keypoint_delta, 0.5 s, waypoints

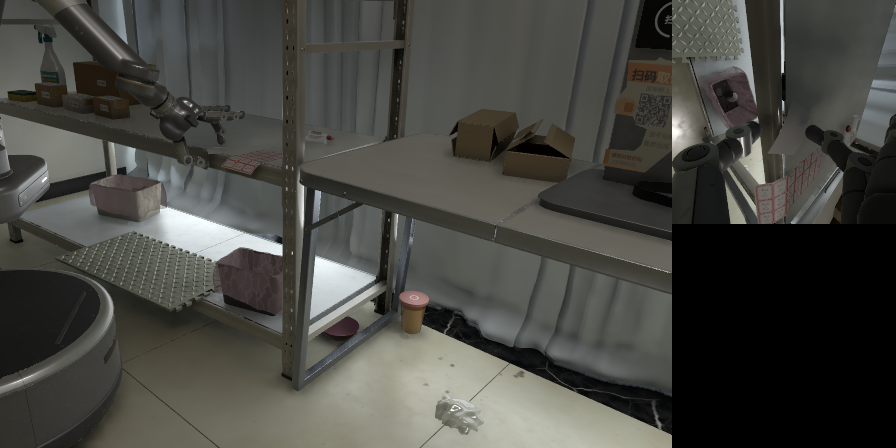R -319 358 1452, 46 71 54, 46 -71 54, 56, tips 0 -41 176, 30 125 157, 0 38 178, -30 119 162. Camera 957, 1 36 93, 100 -3 0

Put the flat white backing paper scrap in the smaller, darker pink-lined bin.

R499500497503494504495507495t500503500i500500499m500497500r500506495
